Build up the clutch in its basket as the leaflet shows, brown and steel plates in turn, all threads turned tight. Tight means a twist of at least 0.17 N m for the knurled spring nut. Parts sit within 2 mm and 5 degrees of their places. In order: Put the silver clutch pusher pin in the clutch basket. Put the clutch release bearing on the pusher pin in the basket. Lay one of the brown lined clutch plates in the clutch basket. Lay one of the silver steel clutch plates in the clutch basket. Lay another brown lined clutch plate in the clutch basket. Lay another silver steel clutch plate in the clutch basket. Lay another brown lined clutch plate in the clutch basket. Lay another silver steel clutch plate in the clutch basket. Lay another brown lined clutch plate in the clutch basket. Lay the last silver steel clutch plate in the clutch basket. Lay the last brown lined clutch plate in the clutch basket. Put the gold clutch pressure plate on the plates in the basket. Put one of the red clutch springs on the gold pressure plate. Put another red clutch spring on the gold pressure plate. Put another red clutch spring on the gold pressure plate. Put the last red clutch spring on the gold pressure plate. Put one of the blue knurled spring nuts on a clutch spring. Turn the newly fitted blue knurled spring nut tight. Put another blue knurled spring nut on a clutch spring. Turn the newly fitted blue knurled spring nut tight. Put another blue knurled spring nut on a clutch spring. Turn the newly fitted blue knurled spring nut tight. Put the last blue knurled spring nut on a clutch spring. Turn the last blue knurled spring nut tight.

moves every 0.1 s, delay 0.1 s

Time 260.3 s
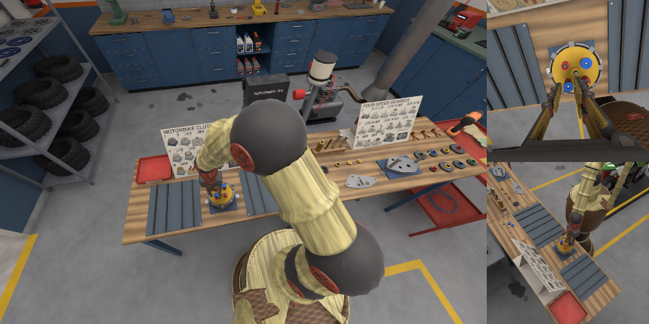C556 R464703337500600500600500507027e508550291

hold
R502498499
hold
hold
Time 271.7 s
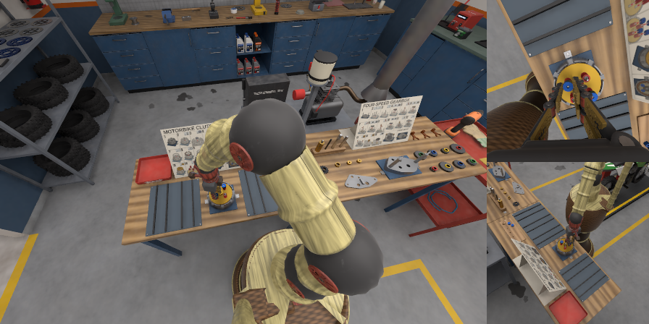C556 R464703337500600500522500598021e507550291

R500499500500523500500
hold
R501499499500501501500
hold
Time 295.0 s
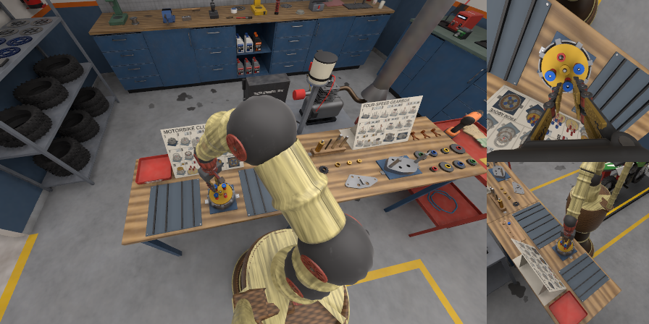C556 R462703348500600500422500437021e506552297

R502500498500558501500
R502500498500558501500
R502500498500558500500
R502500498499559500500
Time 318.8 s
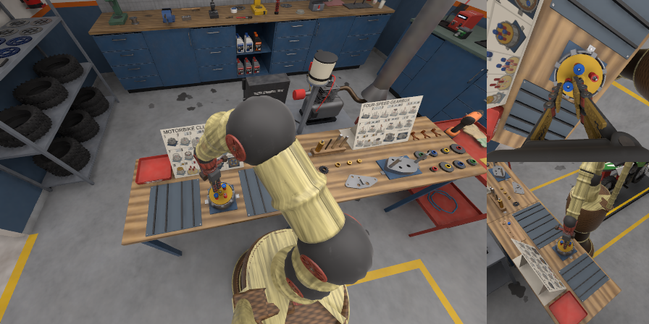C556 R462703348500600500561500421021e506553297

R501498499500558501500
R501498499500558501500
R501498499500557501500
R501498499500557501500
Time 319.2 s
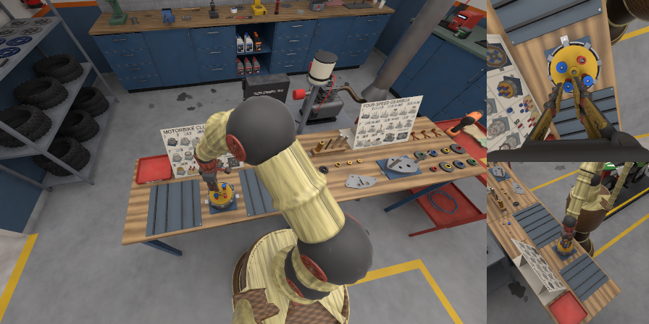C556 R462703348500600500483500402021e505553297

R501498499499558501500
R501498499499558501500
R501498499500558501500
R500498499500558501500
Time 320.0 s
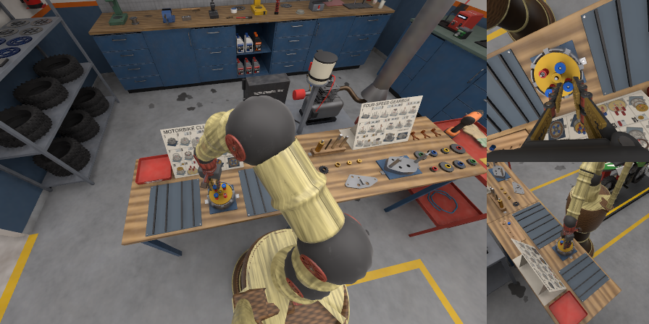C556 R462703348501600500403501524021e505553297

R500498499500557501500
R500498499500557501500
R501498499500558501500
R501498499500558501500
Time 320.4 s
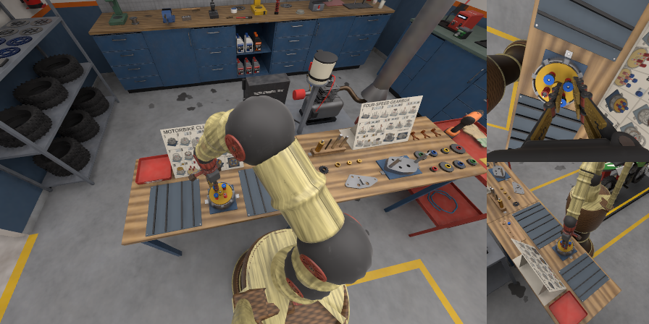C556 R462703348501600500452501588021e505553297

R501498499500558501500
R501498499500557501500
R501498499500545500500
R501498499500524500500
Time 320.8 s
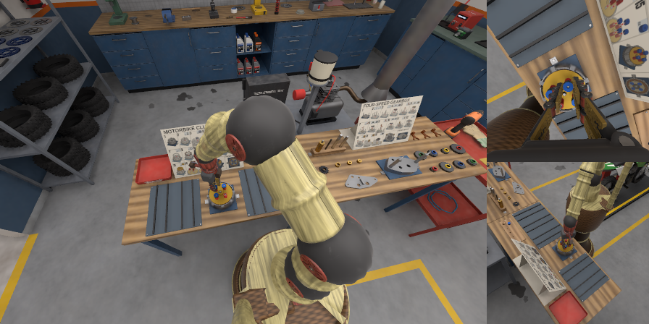C556 R462704348500600500532500595021e506552297

hold
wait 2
R501498499500500500510
R501498499500500500506
hold
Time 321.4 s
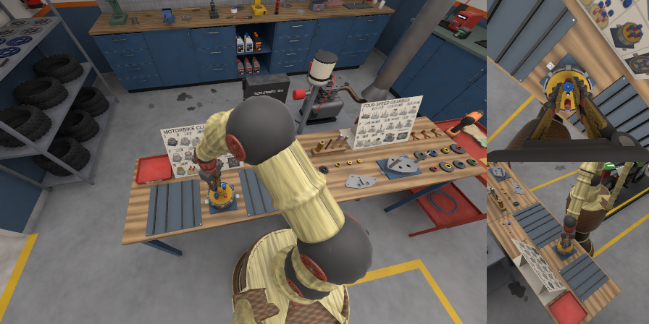C556 R462704348500600500551500586021e506553297

hold
hold
hold
R501496500500494500500
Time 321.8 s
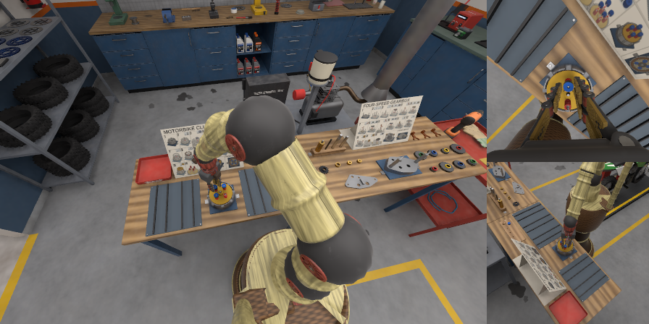C556 R462703348500600500551500586027e506553297

R501491500500485500500
R502490499500470500500
R502493498500454500500
R502497499500442500500
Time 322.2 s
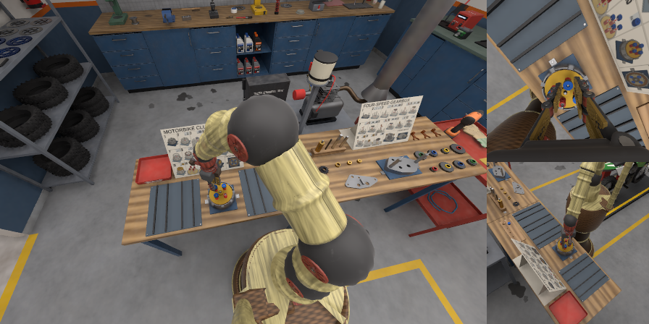C556 R462701348500600500523500597027e506551296

R501499500500438500500
R501499500500437500500
R501499499500438500500
R502498499500438500500
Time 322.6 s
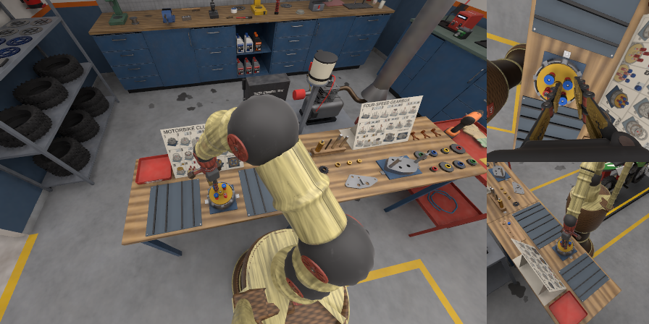C556 R462701348500600500439500580027e506551296

R502498499500438500500
R502498499500437500500
R501498499500437500500
R501498499500437500500
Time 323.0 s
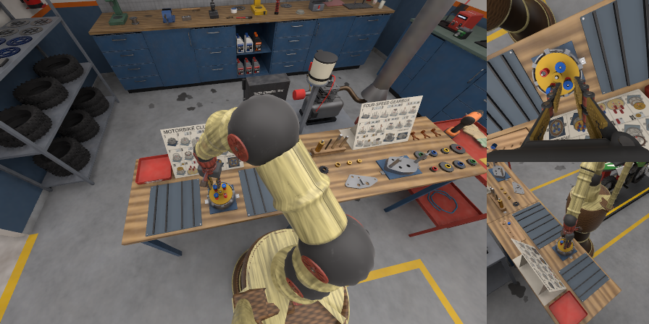C556 R462701348500600500400500503027e506551296

R501498500501438500500
R501499500501438500500
R501499499500437500500
R501498499500437500500
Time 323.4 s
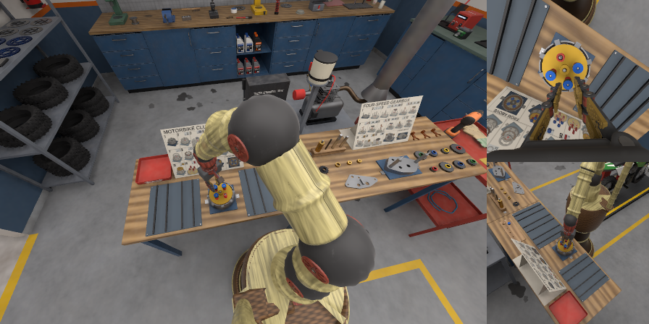C556 R462701348500600500435500424027e507551296

R501498500500438500500
R501498499500438500500
R501499499500437500500
R501498499501437500500
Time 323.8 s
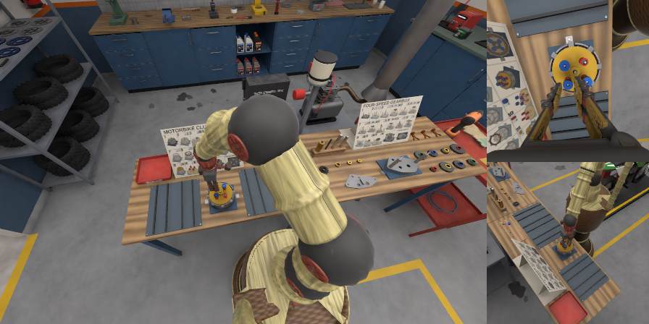C556 R462701348500600499518499402027e506551296

R501498499501438500500
R501498499500438500500
R501498499500438500500
R501498499500437500500
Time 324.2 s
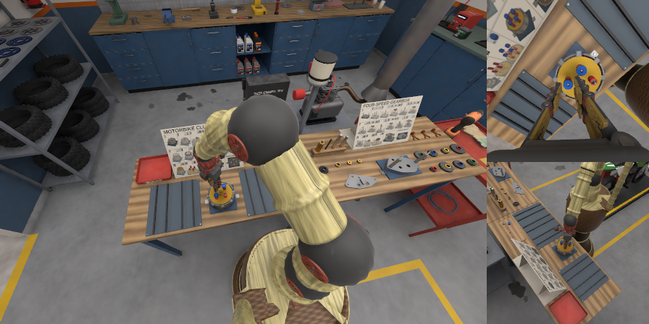C556 R462701348500600499588499453027e506551296

R501498499501437500500
R501501499501446500500
R502506499500460500500
R502507499500476500500
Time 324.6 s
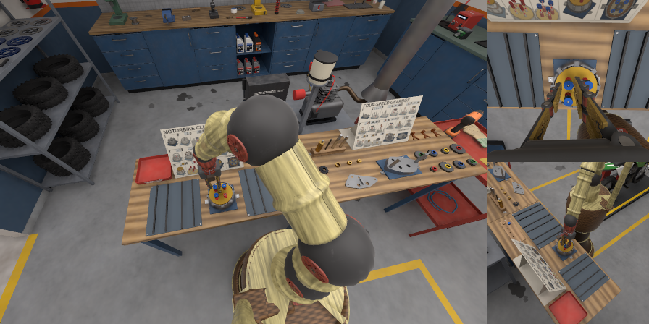C556 R462702348500600500595500531027e506551296

hold
R501499499500498501500
hold
hold
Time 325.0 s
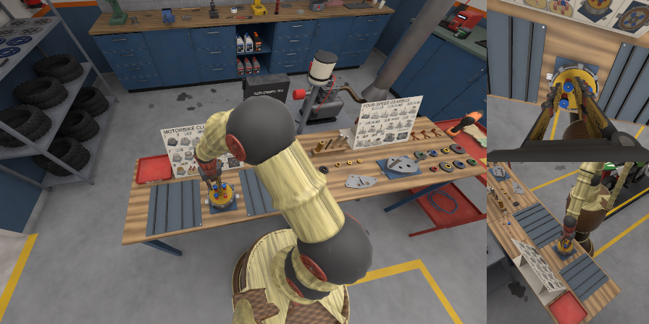C556 R462704348500600500589500545027e506553297

hold
R501498499500500500485
hold
hold
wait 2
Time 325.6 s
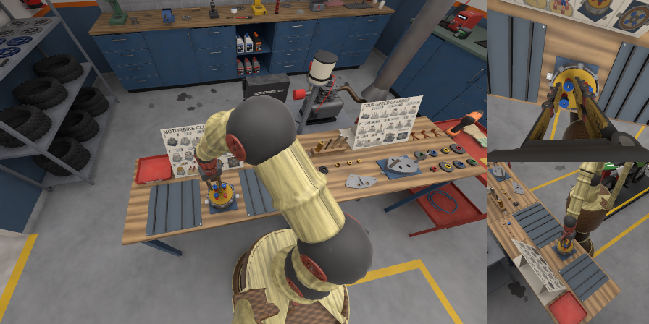C556 R462703348500600500589500545024e506552297

hold
hold
hold
hold
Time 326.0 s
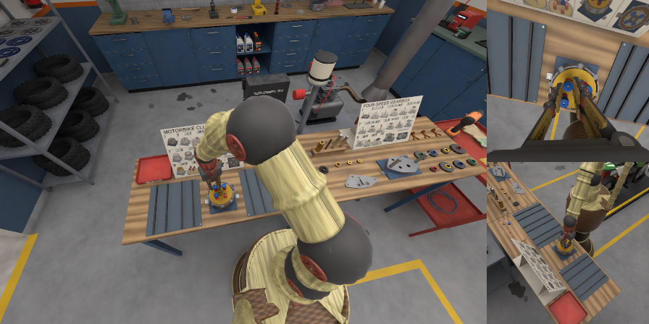C556 R462703348500600500589500545021e506552297

hold
R501498499500512500500
R501498499500534500500
R501498500500550500500
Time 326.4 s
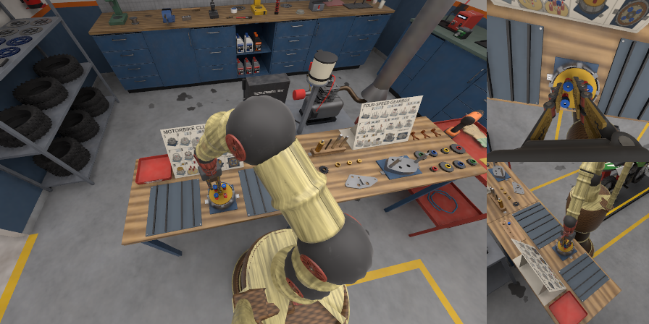C556 R462703348500600500594500534021e506553297

R501498500500556500500
R501498500500556500500
R501498499500557500500
R501498499500557500500
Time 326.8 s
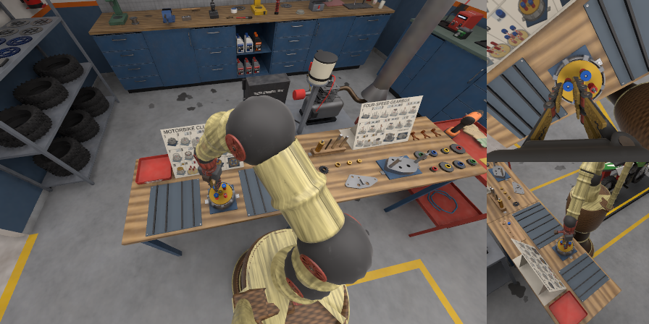C556 R462703348500600500590500457021e506553297

R501498499500557501500
R501498499500557501500
R501498499500557501500
R501498499500556501500
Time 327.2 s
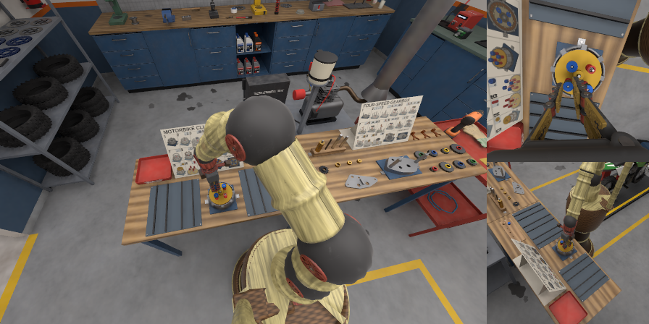C556 R462703348500600500531500405021e505553297

R501498499500556501500
R501498499499557501500
R501498499499557501500
R501498499500557501500
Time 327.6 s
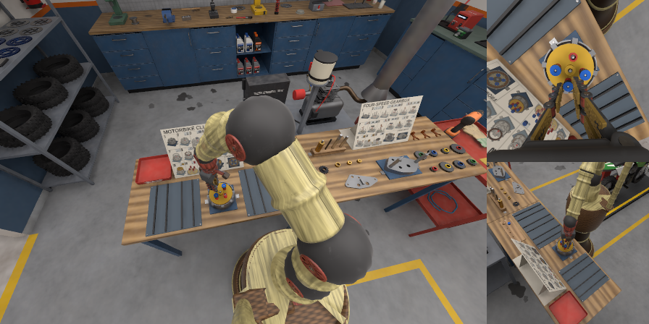C556 R462704348500600500452500412021e505553297

R501498498500557501500
R501498498499557501500
R501498498499557501500
R501498498499557501500
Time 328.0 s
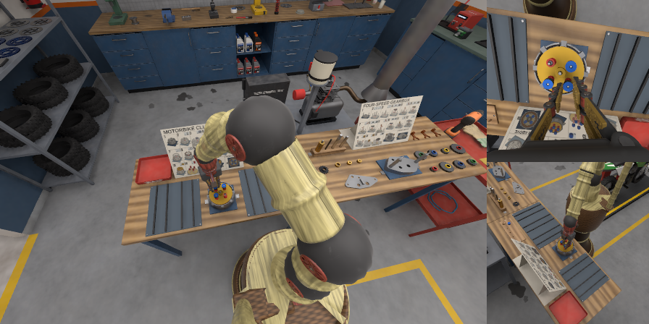C556 R462704348500600500403500474021e505552297

R501498498500557501500
R501498498500557501500
R500498499500557501500
R500498499499557501500
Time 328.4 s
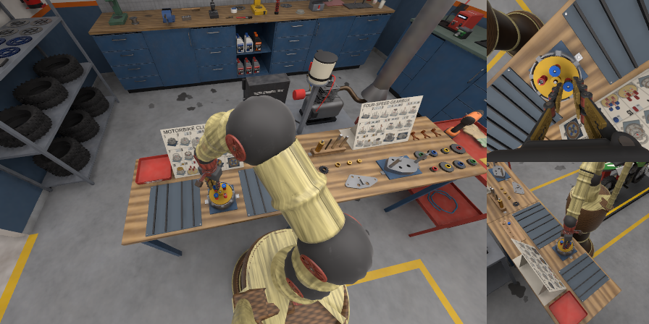C556 R462704348500600500414500551021e505552297

R500498499499558501500
R501499499500558501500
R502499499500558500500
R502499499500550500500
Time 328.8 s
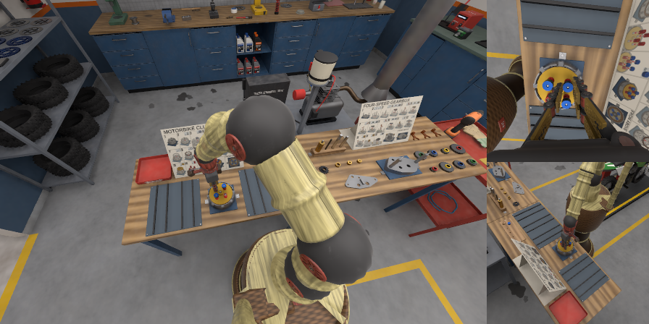C556 R462704348500600500478500598022e506552297

R502499499500538500500
R500498499500524500500
R501498499500514500500
R501498499500507500500
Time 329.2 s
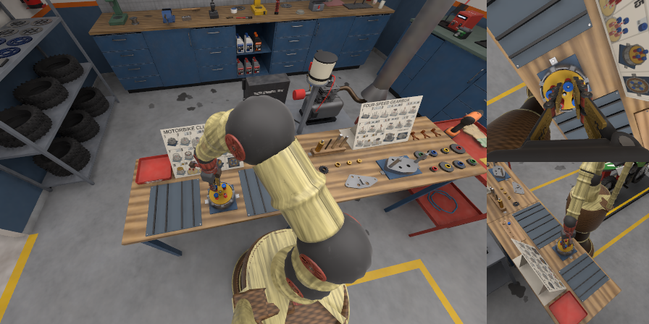C556 R462704348500600500526500597021e505553297

hold
R501498499500502500500
hold
hold
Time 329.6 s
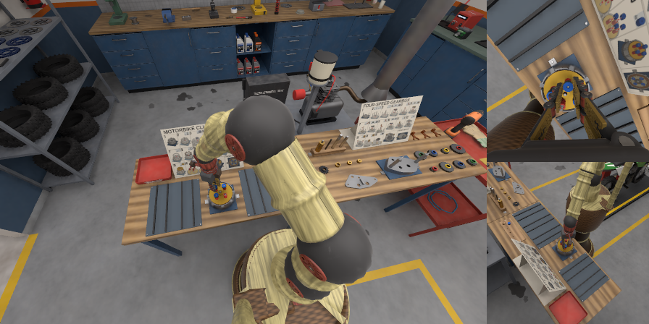C556 R462704348500600500530500595021e505553297

hold
R501498499500500501510
R501498499500500501506
hold
hold
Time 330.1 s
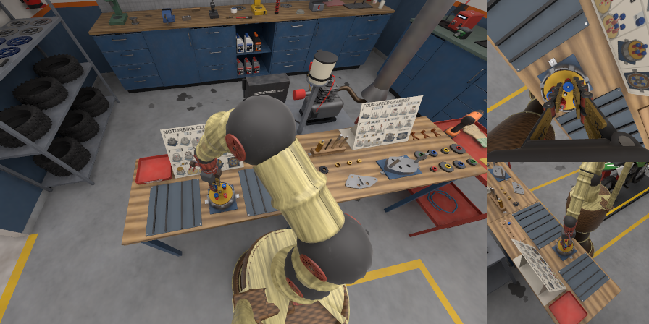C556 R462704348500600500530500595023e505552297

hold
hold
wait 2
R503489500
R507480503500499500500
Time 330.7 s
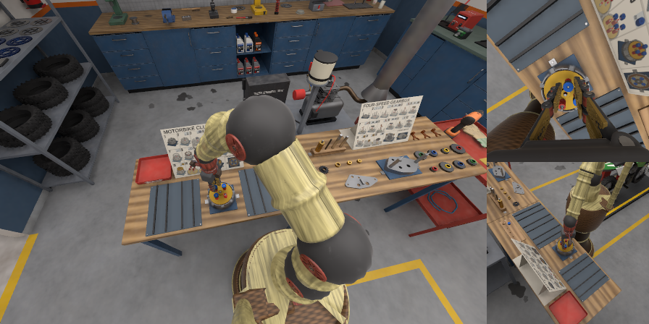C556 R462703348500600500530500595027e506552297

R520477512500494500500
R534483521500489499500
R543491528500484500500
R546497531500481500500
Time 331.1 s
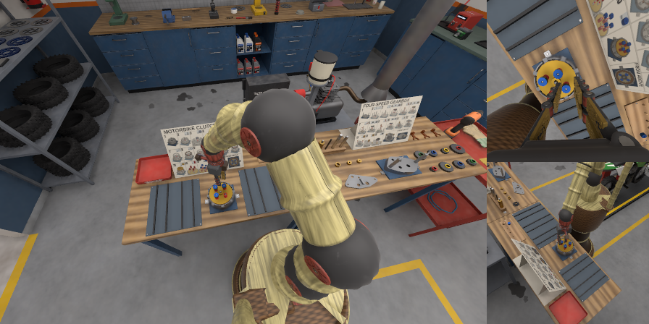C556 R471696354500600500520500598027e512549296

R548502531500478499500
R547504531501477499500
R547505530501475499500
R547506530501474499500
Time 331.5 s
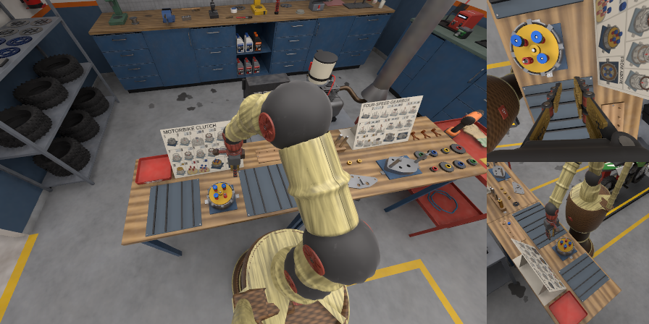C556 R490697367499600499489501599027e519550302

R547508530501472499500
R547510531501471499500
R547510531501471499500
R547510531501471499500
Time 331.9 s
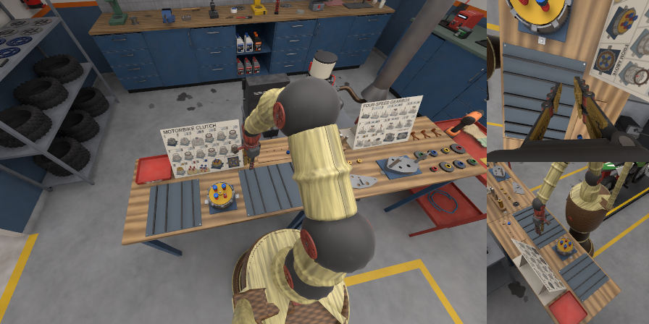C556 R508701379499600499451500587027e526553310

R547509530501470499500
R547509530501470499500
R547509531501471499500
R547510531501471499500
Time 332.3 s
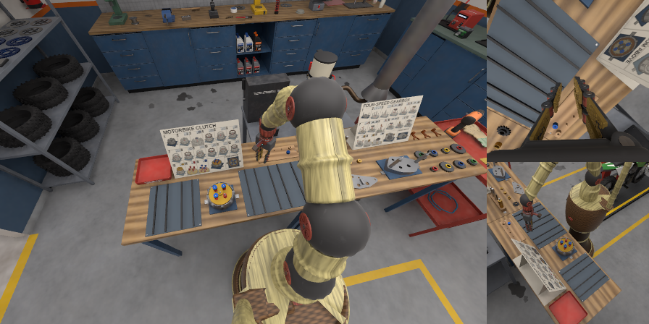C556 R527705392499600499420500559027e534559319

R546510530501472499500
R546510530501473499500
R546509530501474499500
R546509530501475499500
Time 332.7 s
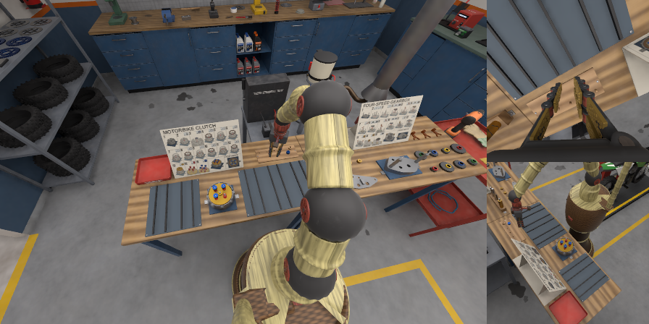C556 R546710405499600499403500524027e543566328

R545509530501476499500
R544509529501478499500
R540510526501482500500
R533509522501486500500
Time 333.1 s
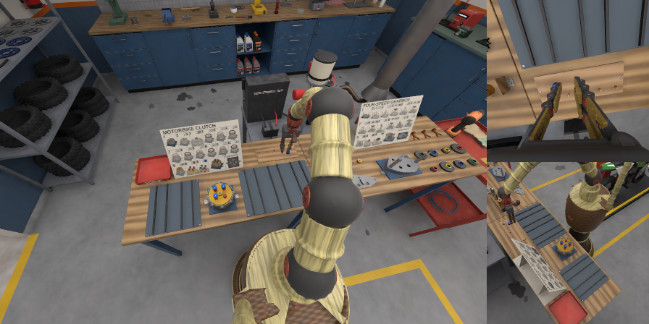C556 R564715417499600499400499491027e552575337

R520511513501490499500
R508511505501494499500
R499508500501497499500
hold
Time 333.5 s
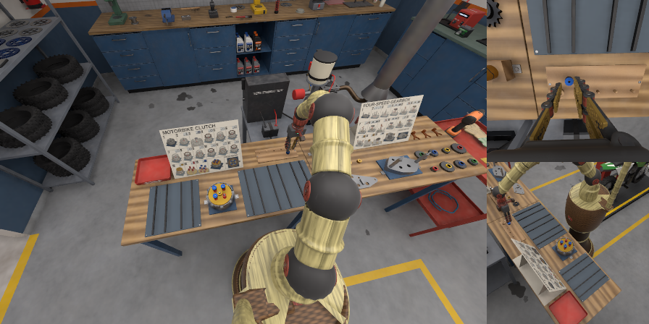C556 R571720422499600499402499478027e557583341

hold
hold
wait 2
R498498498
hold
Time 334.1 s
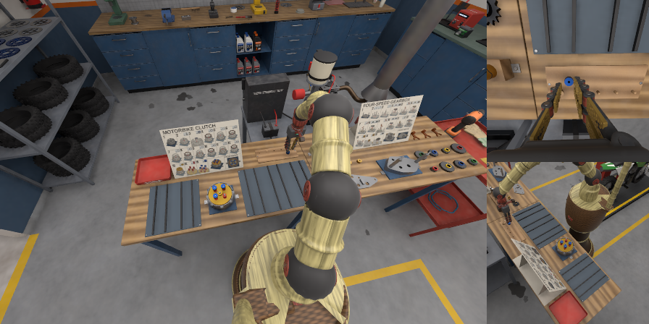C556 R571720422500600500402500478027e557583342

hold
R499498499
R499498499
hold
R499501499500500500506
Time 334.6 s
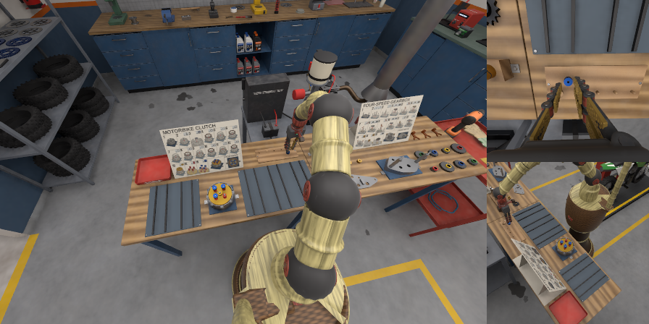C556 R571720422500600500402500478027e557583342

R499507499
R499512499
R499514499
R499513499
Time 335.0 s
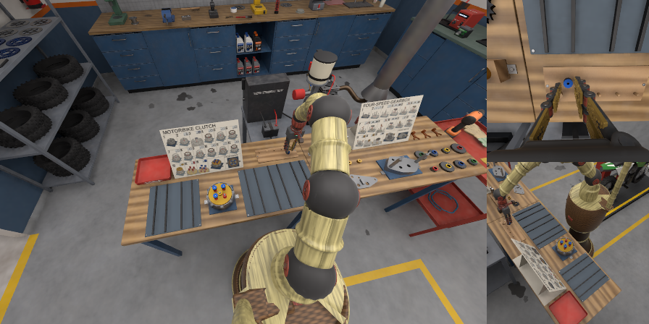C556 R571724422500600499402500478032e557585343

R499511498
R499505498
R499501498
hold
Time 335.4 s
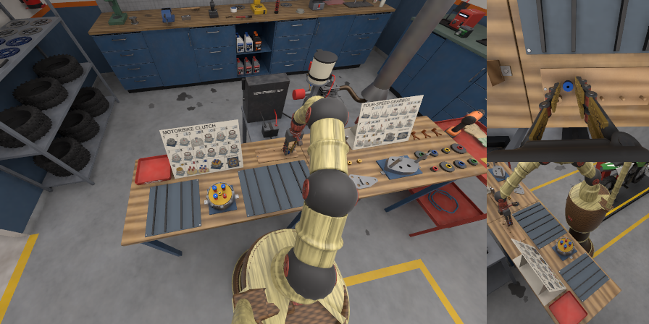C556 R570728422500600499402500478033e557588344

hold
R499498499500500500479
hold
hold
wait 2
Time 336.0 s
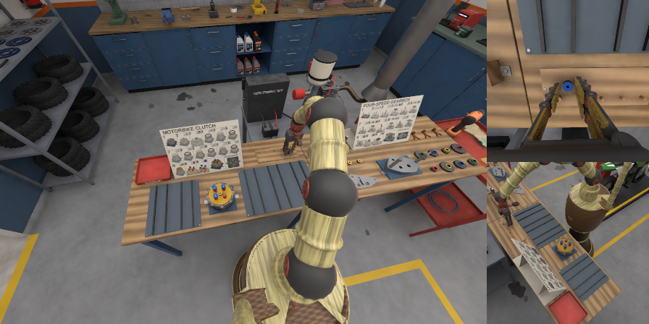C556 R570728422500600499402499478031e557588345

hold
hold
hold
hold
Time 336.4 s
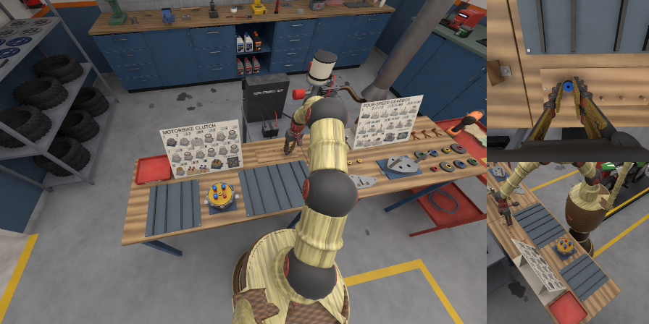C556 R570728422500600499402499478021e557588345

hold
R500493499
R500484499
R495472495501498500500
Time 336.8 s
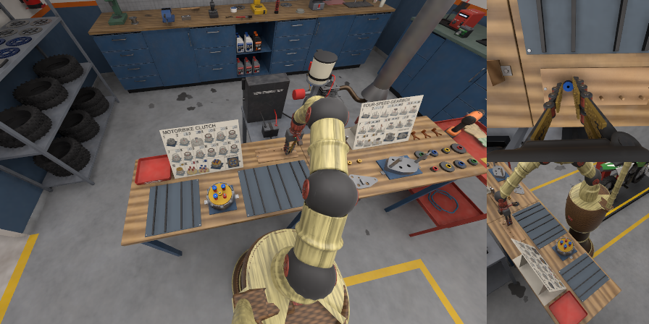C556 R571727422500600499402500478021e557588344

R487462487500494500500
R476463478500487499500
R466474470500477499500
R460485464499469500500
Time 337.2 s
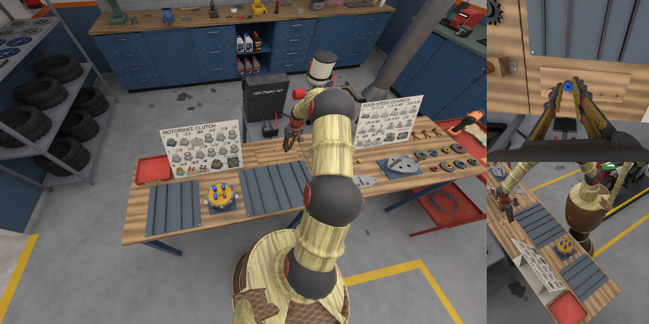C556 R564714416500600501406501465021e554577338

R458487463499465500500
R458487463499462500500
R458487463499459500500
R458487463499457501500
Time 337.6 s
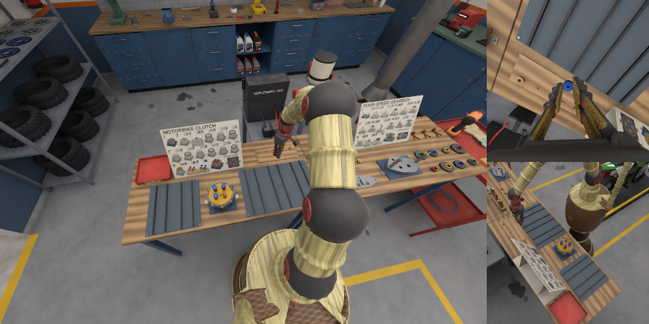C556 R547709402501600501436501424021e545566328

R458486463499455501500
R459487463499453500500
R459487463499452500500
R459487463499452500500
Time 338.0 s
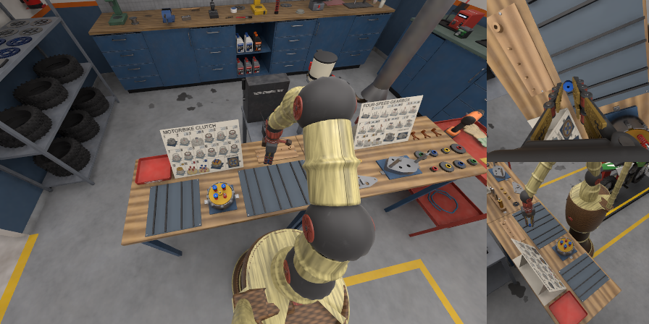C556 R530704387501600501495501400021e537557318

R459487463499452501500
R459487463499452501500
R459487463499452501500
R459487463499453500500
